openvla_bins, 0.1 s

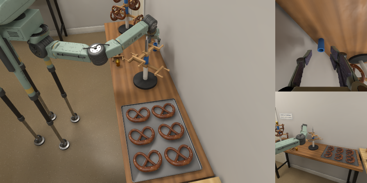R 117 -358 1349, 19 20 96, -94 -26 24, 56. Base. Camera 871, 0 -67 -74

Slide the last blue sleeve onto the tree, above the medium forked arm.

130 130 136 128 128 128 120 128 128 128
